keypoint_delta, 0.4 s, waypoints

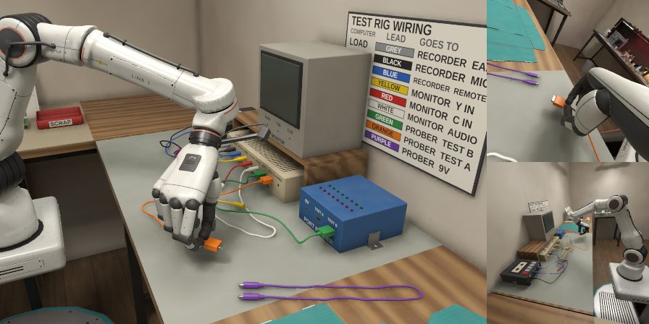R -87 479 686, 2 100 -6, -40 -5 -91, 0, tips 24 55 154, 26 77 157, 9 62 97, -14 59 86, -30 57 78. Base. Camera 519, 0 40 92, 100 0 0

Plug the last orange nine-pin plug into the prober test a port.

R534498484504499506515498494t500503498i501496498m500500500r500500500l501500500 B500500500
